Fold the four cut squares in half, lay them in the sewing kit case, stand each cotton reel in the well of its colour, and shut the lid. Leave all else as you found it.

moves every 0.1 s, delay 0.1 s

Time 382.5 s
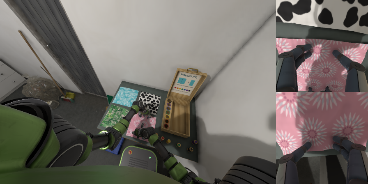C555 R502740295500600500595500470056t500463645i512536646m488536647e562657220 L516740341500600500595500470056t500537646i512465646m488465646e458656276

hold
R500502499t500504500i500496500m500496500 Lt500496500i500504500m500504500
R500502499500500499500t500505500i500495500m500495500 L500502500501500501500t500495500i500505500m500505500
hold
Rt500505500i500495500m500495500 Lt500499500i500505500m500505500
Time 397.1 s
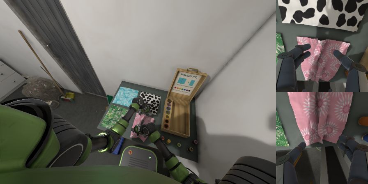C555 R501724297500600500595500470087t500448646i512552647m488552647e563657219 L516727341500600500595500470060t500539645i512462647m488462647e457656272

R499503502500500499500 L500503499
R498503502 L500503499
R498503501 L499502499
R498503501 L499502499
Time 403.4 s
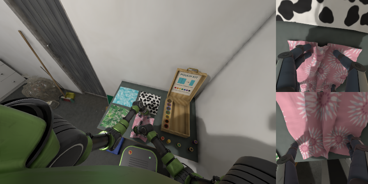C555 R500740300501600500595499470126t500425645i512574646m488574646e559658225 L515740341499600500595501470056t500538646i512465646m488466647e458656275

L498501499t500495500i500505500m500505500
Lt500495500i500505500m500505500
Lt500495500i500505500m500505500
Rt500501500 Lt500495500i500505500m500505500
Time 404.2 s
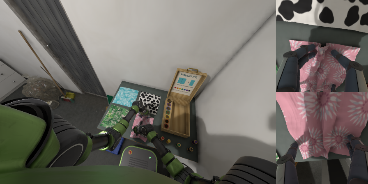C555 R499740300501600500595499470126t500425645i512574646m488574646e559658225 L515740341500600500595500470040t500533646i512475647m488476647e458656275

Li500505500m500505500
Li500505500m500505500
L499501499i500505500m500505500
Li500505500m500505500
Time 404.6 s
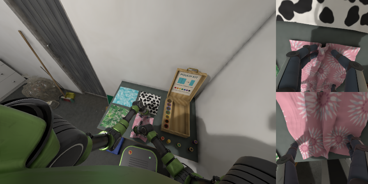C555 R500740300501600500595499470126t500425645i512574646m488574646e559658225 L515740341500600500595500470035t500533646i512481647m488482647e458656275

Li500505500m500505500
Li500505500m500505500
Li500505500m500505500
Lt500491498i500505498m500506498
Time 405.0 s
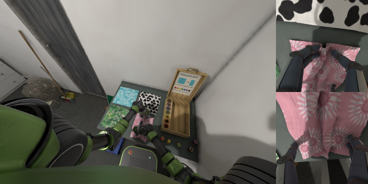C555 R500740300501600500595499470126t500425645i512574646m488574646e559658225 L515740341500600500595500470029t500533646i512487647m488487647e458656275

Lt500478494i500513494m500514494
Lt500467487i500521489m500521489
Lt500472487i500520490m500520489
Lt500482492i500515494m500516493
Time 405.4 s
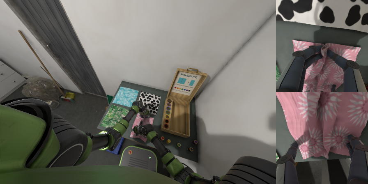C555 R500740300501600500595499470126t500425645i512574646m488574646e559658225 L515740340499600500595501470000t500514641i512499641m488500642e458656275

hold
Li500515493
Lt500481491i500515492m500515492
hold
Lt500482492i500514493m500514493
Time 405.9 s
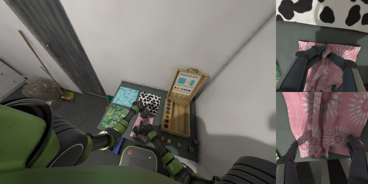C555 R500740300501600500595499470126t500425645i512574646m488574646e559658225 L515740340499600500595501470000t500513641i512502643m488502643e458656275

R500499499501501501500
R500498499501501503500 Lt500483492i500513493m500513493
R501497499502500506500 Lt500484493i500513494
R501496499502500508500 Lt500485493i500511494m500511494
R501495499503500509500 Lt500486495i500510495m500510495
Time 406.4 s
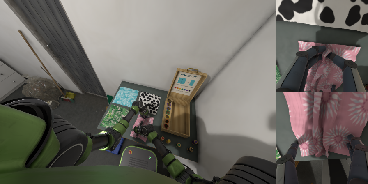C555 R500740300497600501595503470126t500425645i512574646m488574646e560658224 L515740340499600500595501470000t500514642i512502643m488503643e458656275

R500495499503500509500 Lt500487495
R500496499503500508500i500499501 Lt500488496i500509496m500509496
R501497500502500506500 Lt500489496
R502498499m500498501 Lt500490496i500508496m500508496
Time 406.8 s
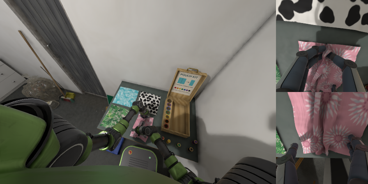C555 R500738300488599504595513470126t500425645i512576646m488575646e561657221 L515740341499600500595501470000t500514643i512502644m488503644e458656275

R503500499 Lt500491497i500507497m500507497
R505500498i500498501m500498501 Lt500493498i500506498m500506498
R507501497i500498501m500498501 Lt500494498i500505498m500505498
R508501497 Lt500494498i500505498
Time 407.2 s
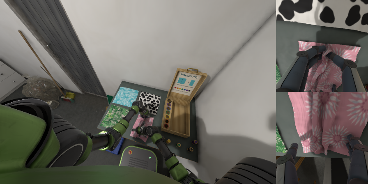C555 R501738300486599504594515470126t500425645i512573647m488573647e562657219 L515740341499600500595501470000t500514643i512502644m488503645e458656275

R509501497m500501500 Lt500496499i500503499m500504499
R510502496i500503498 Lt500497499m500502499
R510502496i500504498 Lt500498500i500502500
R510502496i500506497m500501499 Lt500499500i500501500m500501499
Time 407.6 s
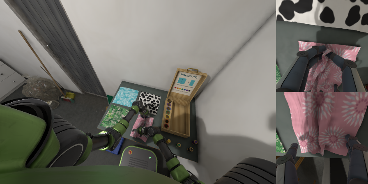C555 R503737300486599504594515470126t500425645i512569649m488573647e562657218 L515740341499600500595501470000t500515644i512502644m488502645e458656275

R510502496i500508497 Lm500501500
R510501496i500509497 Lt500500501i500500501m500500501
R510501496500500501500 Lt500501501i500499501
R509501496i500507498
